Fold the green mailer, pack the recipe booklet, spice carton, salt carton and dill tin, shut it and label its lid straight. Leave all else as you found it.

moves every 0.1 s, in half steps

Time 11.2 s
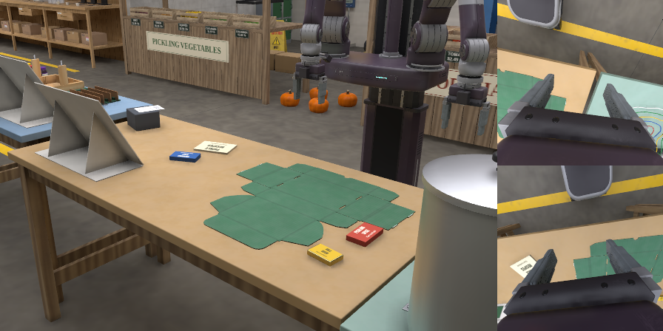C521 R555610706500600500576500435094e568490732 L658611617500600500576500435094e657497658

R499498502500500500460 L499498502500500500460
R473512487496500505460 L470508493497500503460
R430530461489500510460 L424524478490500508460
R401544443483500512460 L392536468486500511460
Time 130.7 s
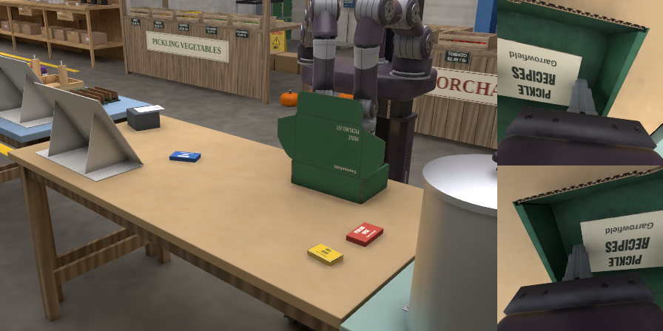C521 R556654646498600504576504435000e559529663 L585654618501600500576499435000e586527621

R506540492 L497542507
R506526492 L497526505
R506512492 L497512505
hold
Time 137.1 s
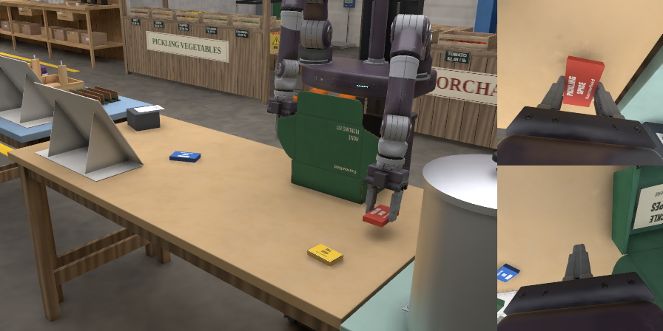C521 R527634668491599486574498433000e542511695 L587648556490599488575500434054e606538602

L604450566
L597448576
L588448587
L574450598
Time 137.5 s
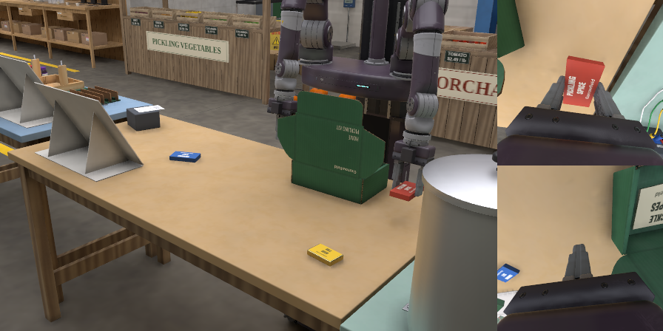C521 R527634668491599486574498433000e542511695 L607638572490599488575500434054e618519606

L555452609
L528460621502498496500
L496472628
L465486625500500496500
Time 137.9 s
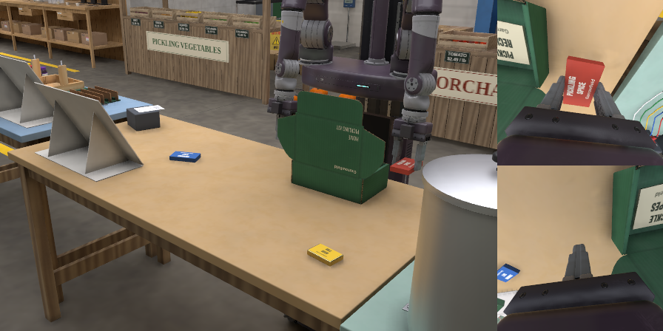C521 R527634668491599486574498433000e542511695 L610630597492599488576498435054e621507621

L438500615500500496500
L417512603
L406518589503500503500
L400524579504500506500
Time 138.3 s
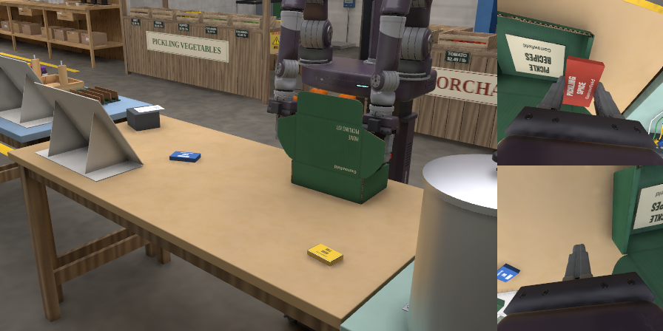C521 R527634668491599486574498433000e542511695 L592633617493599488576497435054e608509637

L395528570506502507500
L416522554506502507500
L457508526
hold
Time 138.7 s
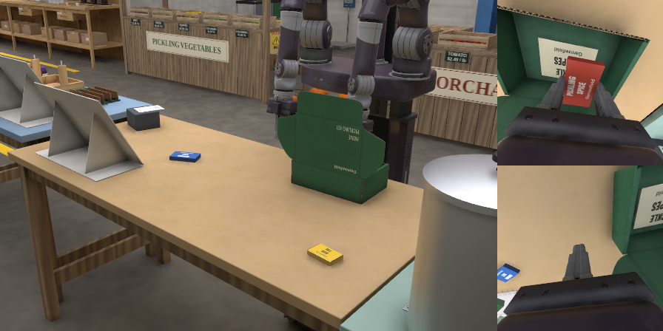C521 R526634668491599486574497433000e542511695 L578637626490599490575501434054e597513643

hold
hold
L499500502
L499506502
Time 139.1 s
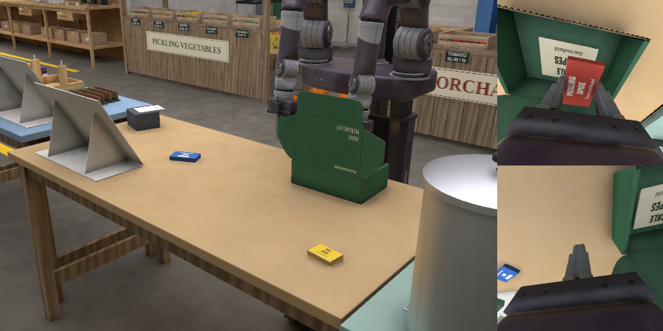C521 R527634668491599486574498433000e542511695 L578638625490599490575501434054e597513643

L499534502
L502564501
L502576501
L502574501
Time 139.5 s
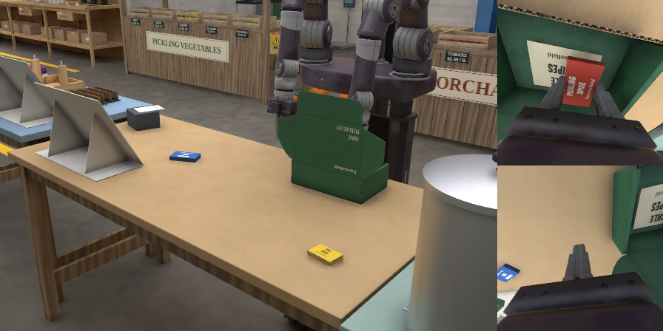C521 R527634668491599486574497433000e542511695 L578652625490599491576501434054e597525643

L501554503
L501530503
L502512501
L502502501
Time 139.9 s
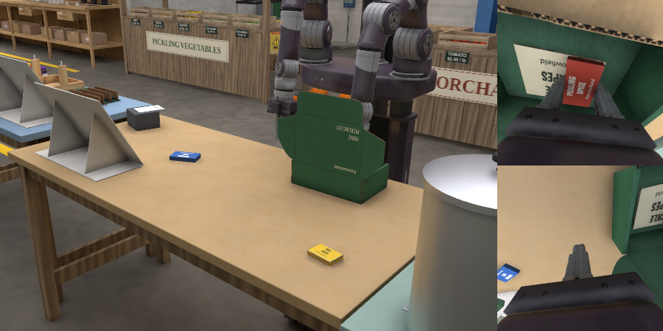C521 R527634668491599486574497433000e542511695 L578658625490599490575501434054e597534643

hold
hold
R502498501500500500540 L500500500500498500519
R502498501500500500540
R502498501500500500540
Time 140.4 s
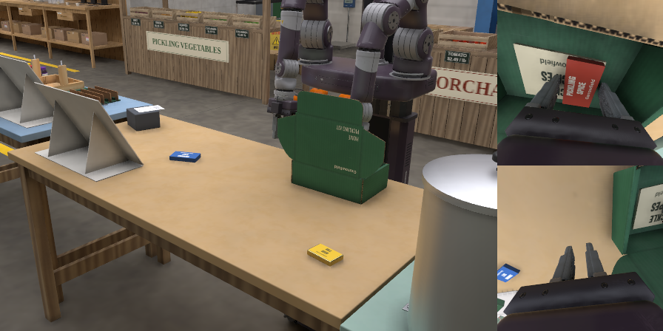C521 R527634668491599486574497433039e542511695 L578658625490599490576501435073e597534643

R501500503500500500540 L501498503
R501500503500500500535
hold
hold
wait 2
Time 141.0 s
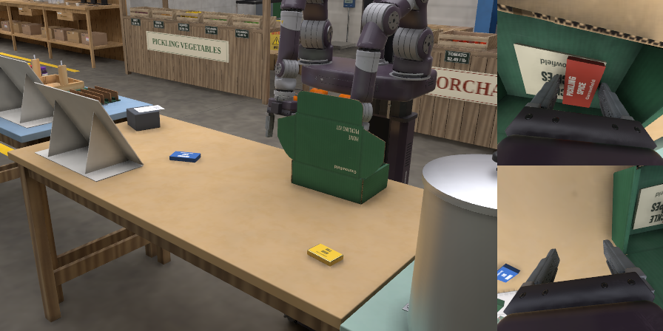C521 R527634668491599486574498433084e542511695 L578658625490599490576501435073e597534643

hold
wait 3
R475504511499510497500 L500474500
R433514526500526496500 L500428500499502502500
R401520538503540495500 L510400487
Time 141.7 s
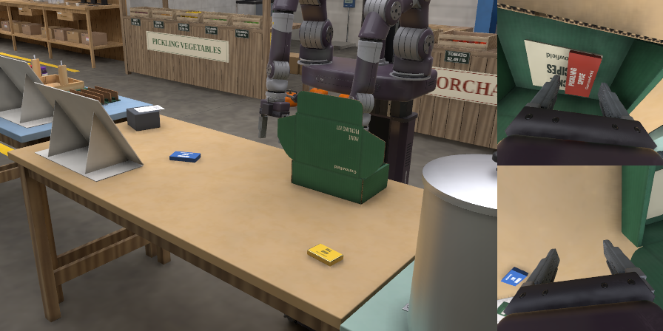C521 R517636671492599488565496424084e535512694 L578648625489599490575502434073e598527644

R390522544504544495500 L529398465496502498500
R389524541504544495500 L556424440495500496500
R387522540504544495500 L581458420496500494500
R387522540504542495500 L595486409497502497500
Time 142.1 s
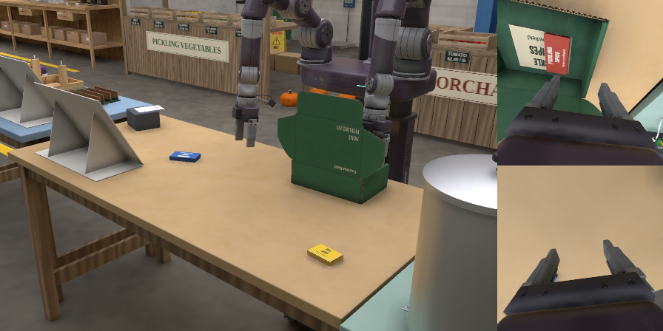C521 R494641680493600493538496408084e513515693 L591634611490599487575499434073e606511637

R384522541503544493500e498574591 L598500407498502499500
R380518540502544490500 L599502409499502502500
R385516539499542482500e460528534 L602498413498502504500e571506436
R375518533495546482500 L579492429e553498447
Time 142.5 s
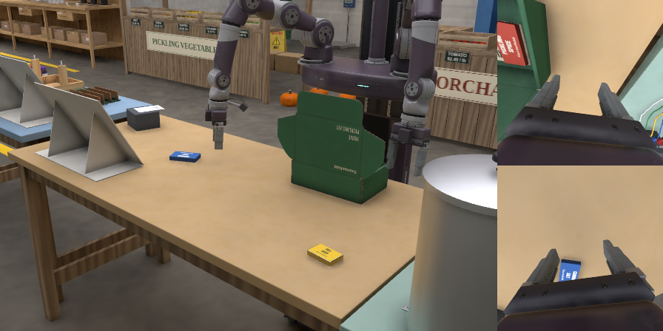C521 R470646689497600496506496400084e499524702 L611634591487598487574501432073e622512624

R380528540500544491500 L537498467
R387526545503544497500 L510498492
R391524545504544500500
R418516535504534500500
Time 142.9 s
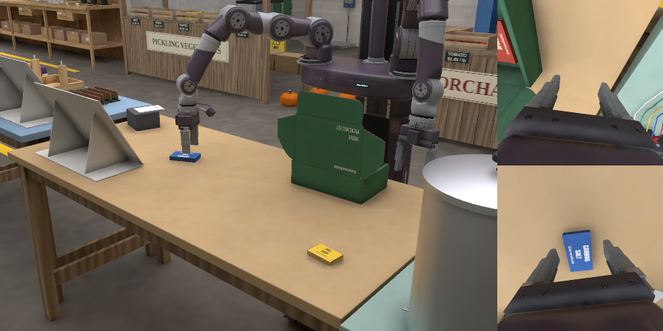C521 R446652697501600499475499403084e489539712 L614633589488598487574500432073e625512621

R461508517e523574522
Re532548512
R501500503e533536509
R501498503e533534511
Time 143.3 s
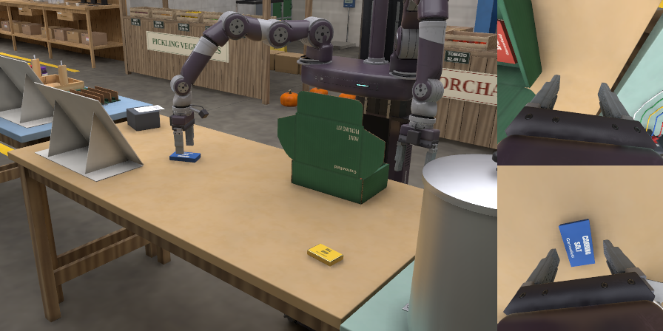C521 R443652698501600500471500404084e488545713 L614634588488598487574500432073e625512621

Re531532510
Re531530510
hold
hold
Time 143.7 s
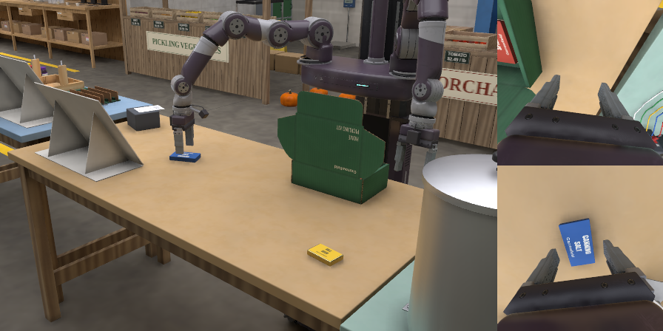C521 R443652698500600500472500404084e488545713 L614634589488598487574500432073e625512621

R502516505
R499536506500498500500
R499542506
R501534503
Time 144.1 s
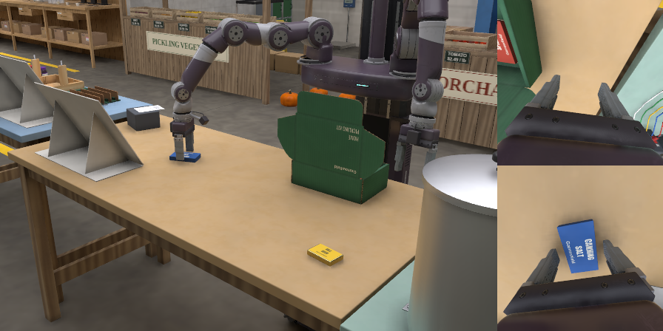C521 R443659699501600500472500404084e488550714 L614634589488598487574500432073e625512621

R502520501
hold
hold
hold
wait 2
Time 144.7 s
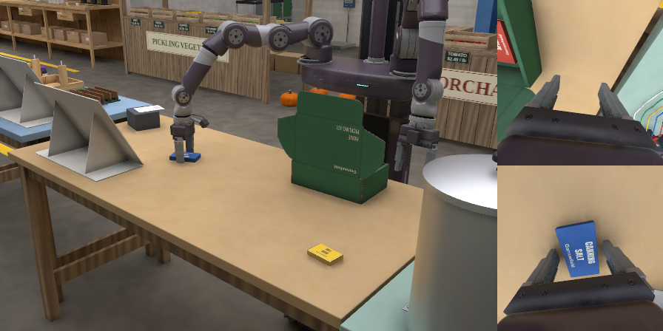C521 R443661699500600500472500404084e488553714 L614634589488598487574500432073e625512621

R504496500
hold
hold
hold
R502498501500498500460
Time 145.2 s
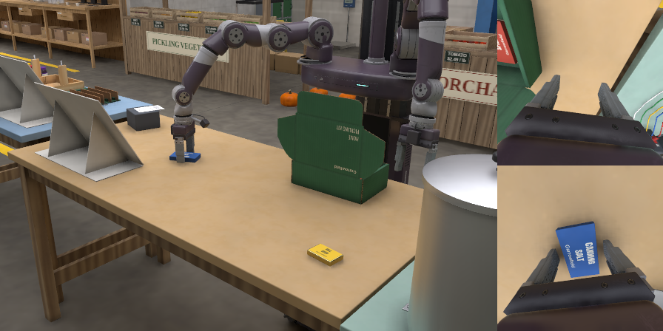C521 R443661699500600500472500404084e488552713 L614634589488598487574500432073e625512621

R502498501500498500460
R502498501500500500460
R501498503500500500460
R501498503500500500490
R502498501500500500490
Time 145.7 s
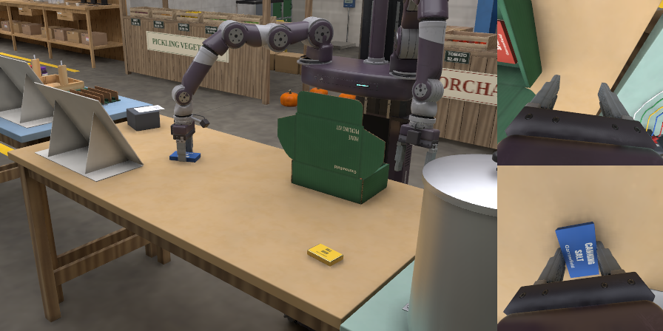C521 R443661699500600500473500404057e488552714 L614634589488598487574500432073e625512621

R510482498500498500490
R524452491500490500500
R552436482500480500500
R588442472500470500500
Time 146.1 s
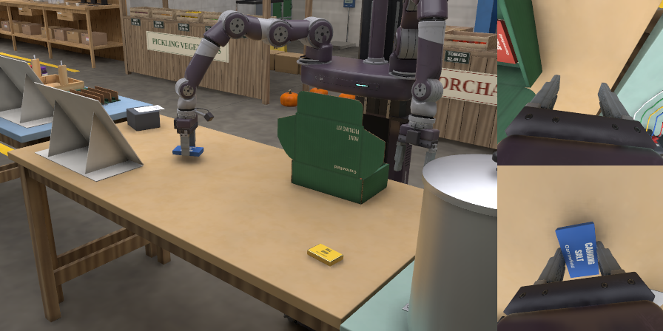C521 R449653697500600500481500402057e489541712 L614634589488598487574500432073e625512621

R610454467500464500500
R617460466501466498500
R619462467502468496500
R619464467501470498500
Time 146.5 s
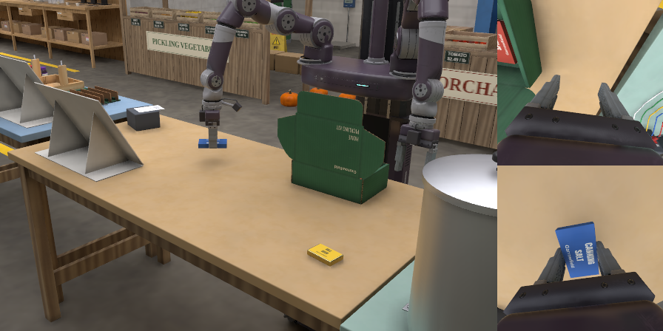C521 R473645690499600500506500400057e498524703 L614634589488598487574500432073e625512621

R619466467499472497500
R620468465499472497500
R619472462501472498500
R618474460501474498500
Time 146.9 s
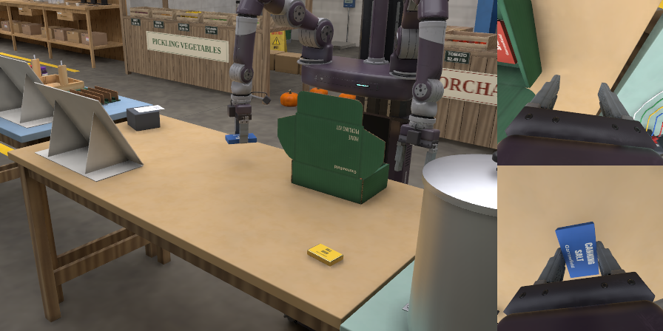C521 R498638682499600500526500403057e512513693 L614634589488598487574500432073e625512621

R619476456499474497500
R618480453499474497500
R616484450501474498500
R613486446501472498500
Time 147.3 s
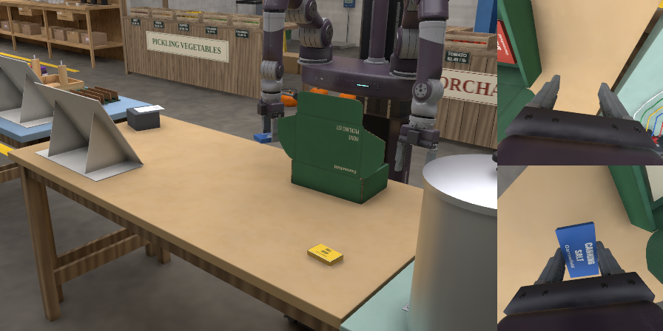C521 R522634672500600500544500410057e529508682 L614634588488598487574500432073e625512621

R611490441501472498500
R609494436500472500500
R606500428498472499500
R601508423499472497500
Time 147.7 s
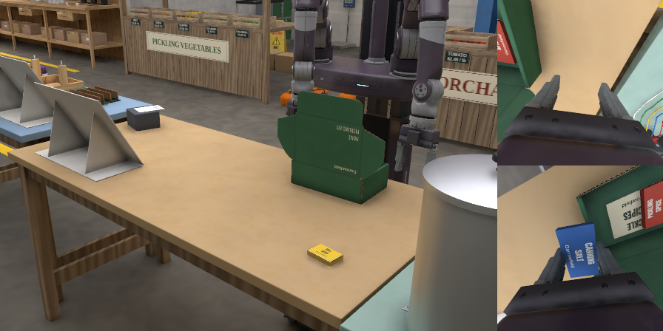C521 R545633658499600501561501421057e550508674 L614634588488598487574500432073e625512621

R593516417499472497500 L498498504
R585524411499472497500
R563520430497478497500
R531508466
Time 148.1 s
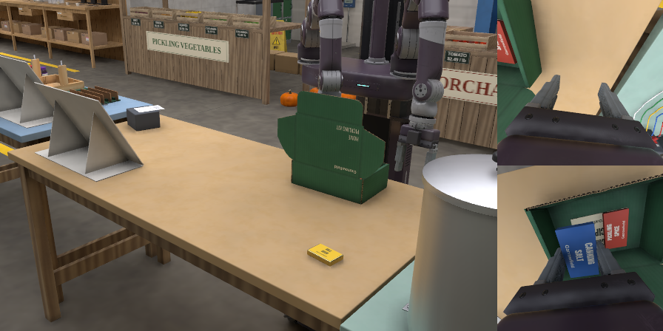C521 R563638641500600501575501434057e563516668 L614634588488598487574500432073e625512621

R508500493
hold
hold
hold
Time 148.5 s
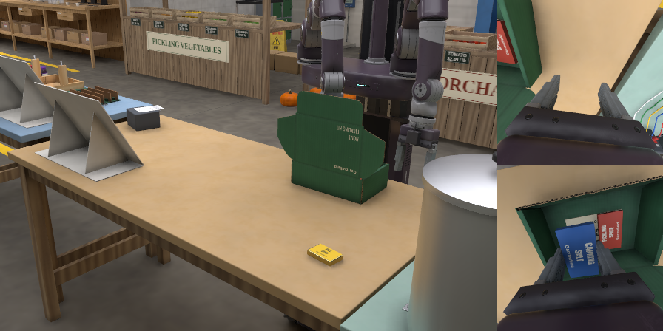C521 R564638640501600500576500435057e564517668 L614634589488598487574500432073e625512621

R499534502
R496568505
R496582505
R498576504
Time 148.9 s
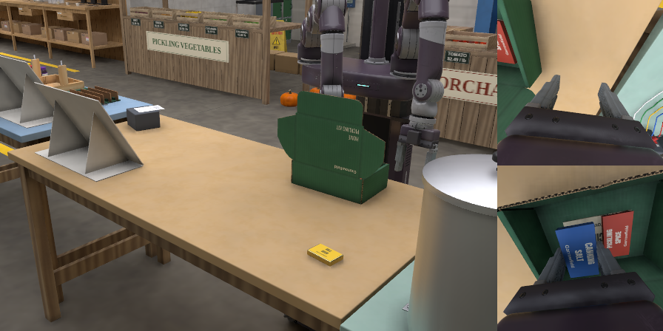C521 R563650639501600501576500435057e563527663 L614634588488598487574500432073e625512621

R500554504
R500530504
R500512504
hold
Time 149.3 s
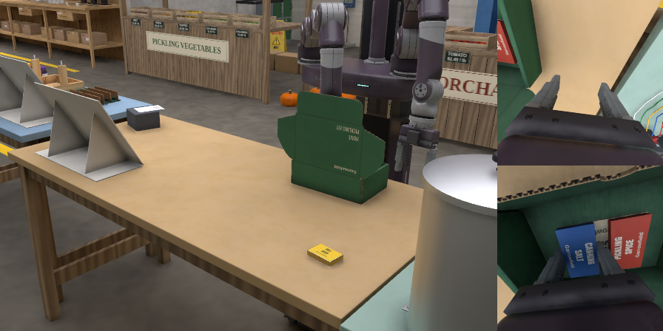C521 R563658640500600500576500435057e563534661 L614634588488598487574500432073e625512621

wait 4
R499500502
hold
hold
R499500502500500500519 L499498502500500500521
